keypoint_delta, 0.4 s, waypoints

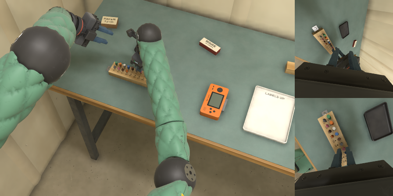R -53 1138 870, -16 98 12, 56 0 83, 15. L -176 1007 912, 66 70 27, 57 -70 42, 30. Camera 1206, -2 84 54, 100 3 0

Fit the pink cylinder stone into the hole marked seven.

R498454468479503491524490556 L500500500500500500500500500
